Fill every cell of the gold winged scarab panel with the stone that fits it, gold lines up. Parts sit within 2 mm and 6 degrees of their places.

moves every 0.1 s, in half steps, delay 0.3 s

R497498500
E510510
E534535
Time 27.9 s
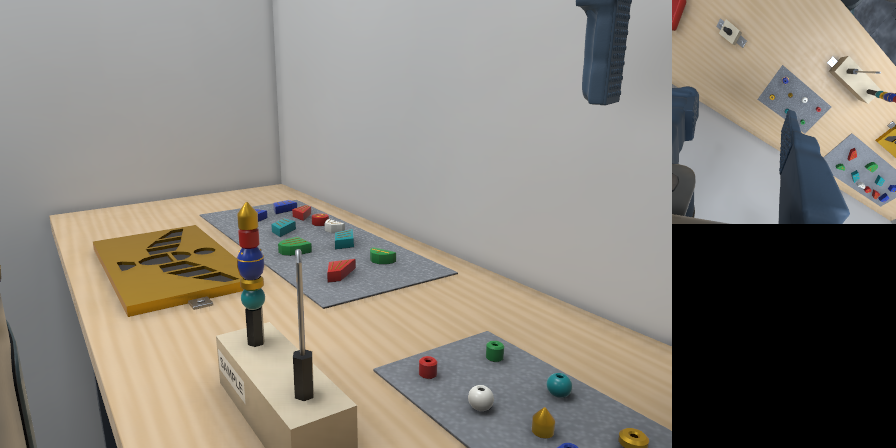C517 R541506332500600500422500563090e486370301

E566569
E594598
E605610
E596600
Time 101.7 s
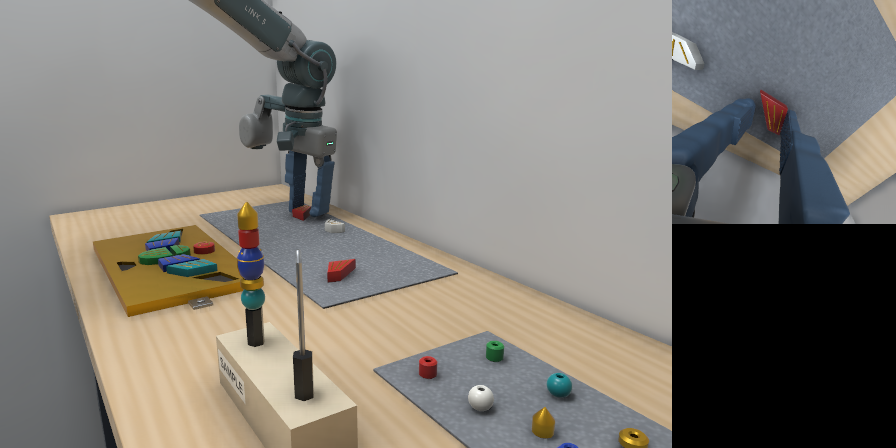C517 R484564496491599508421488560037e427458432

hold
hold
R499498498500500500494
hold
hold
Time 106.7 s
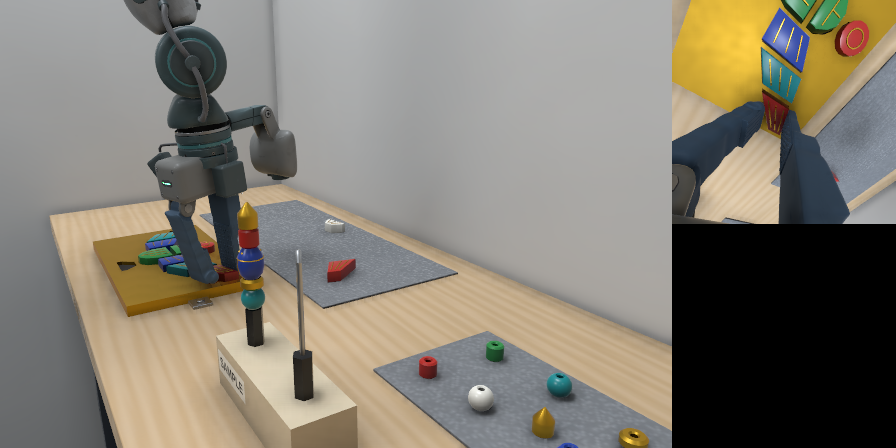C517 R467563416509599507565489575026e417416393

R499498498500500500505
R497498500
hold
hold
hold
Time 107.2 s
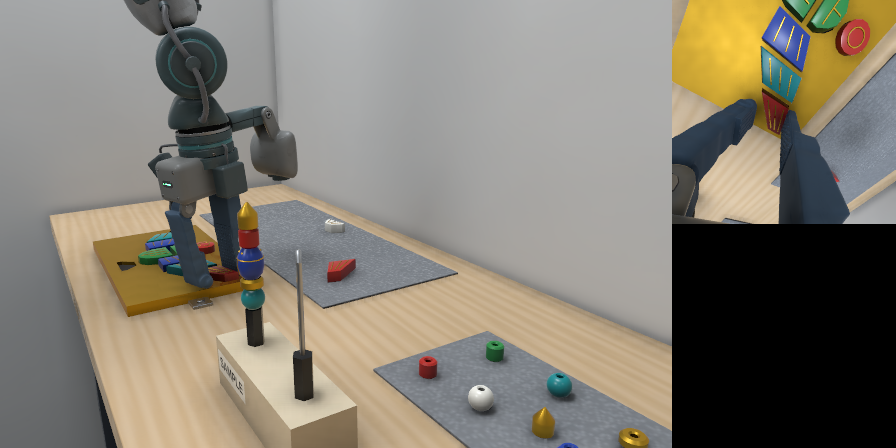C517 R467563416509599507565489575034e418417393

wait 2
R498492501500500500506
R500484503
R501474502
R500468500
R508470501500510500500
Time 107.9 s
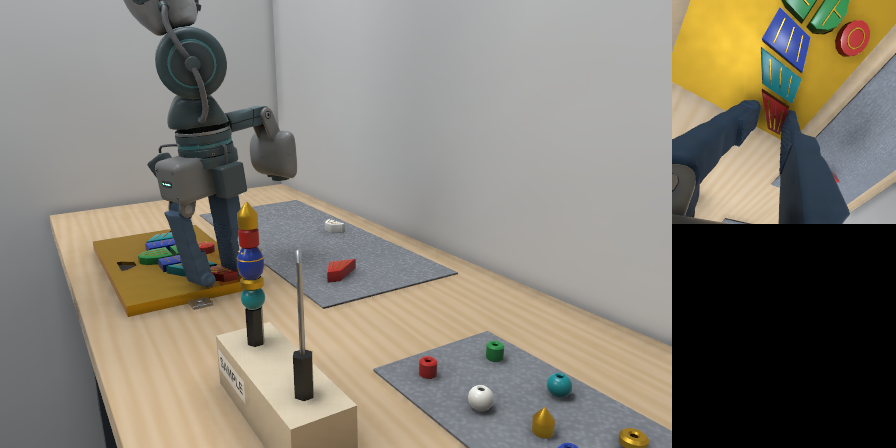C517 R467563416509599507565489575032e417416393

R520476501500524500500
R542486502500546500500
R562494500501568499500
R587498502501588498500
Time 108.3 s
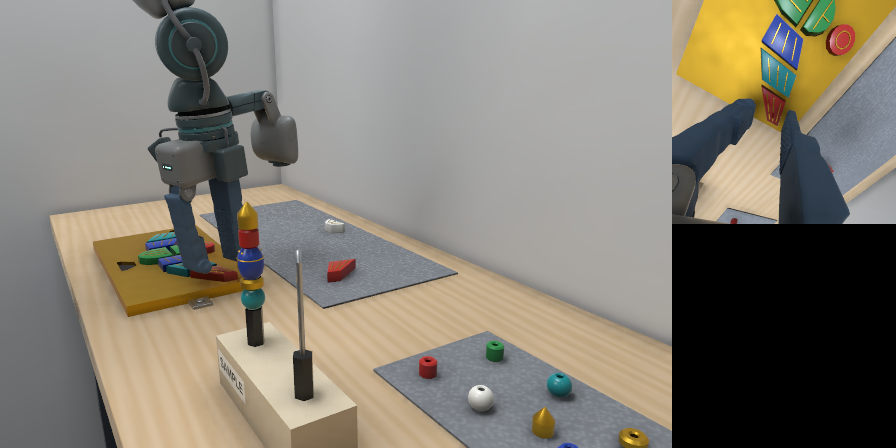C517 R467558416509599507566489574037e414414391

R599498500503598499500
R603498502501602498500
R595498499501598496500
R576500501500582496500
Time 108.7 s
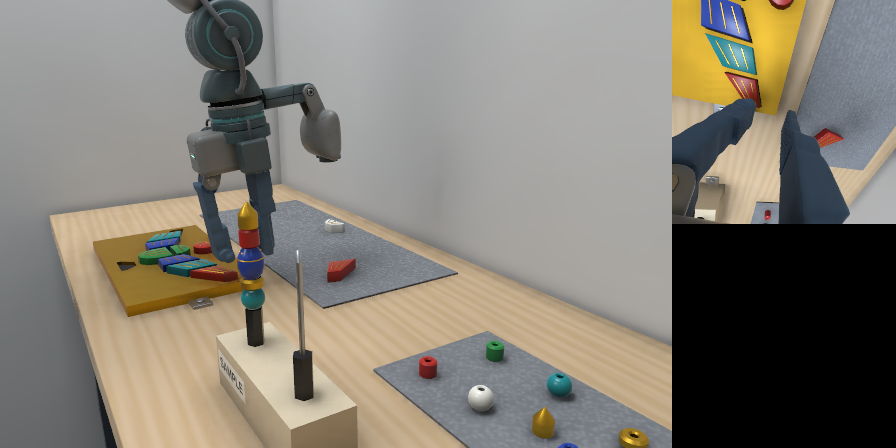C517 R480556416511599504591489539037e419417392

R554502499500562496500
R531510500499536498500
R513516501499518498500
R500518500
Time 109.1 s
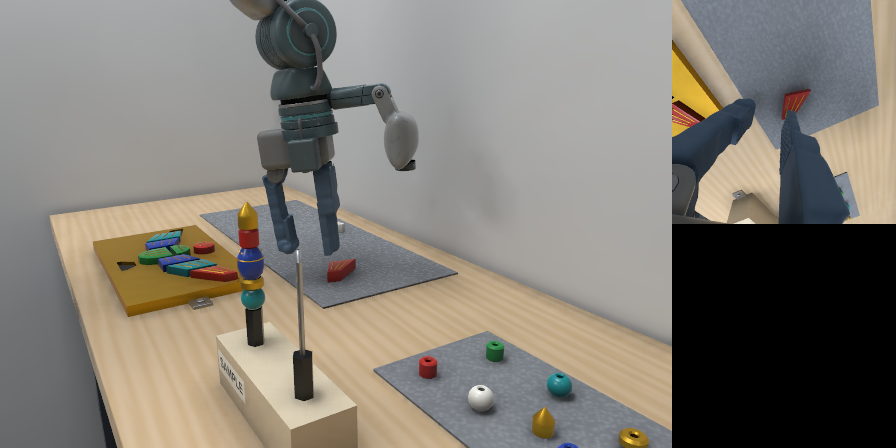C517 R499557416512599497596488475037e428426394

R498512501
hold
R498500501
hold
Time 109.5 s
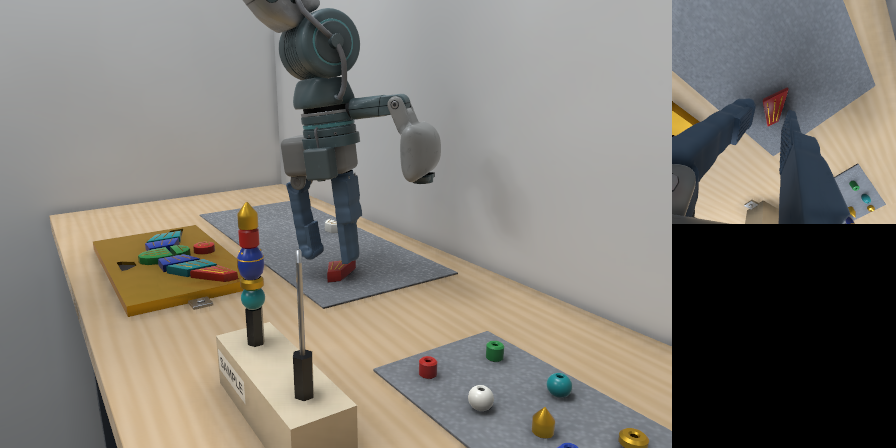C517 R504560416511599495590487458037e431430395

hold
R495502498
R495506498
R495512498
R496512500502502499500
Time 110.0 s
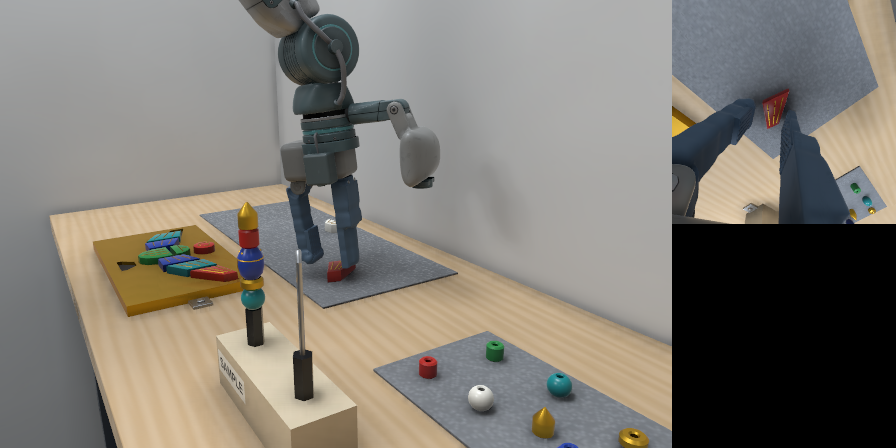C517 R504561417512599495590487458037e432431396

R496510500
R497504499
hold
hold
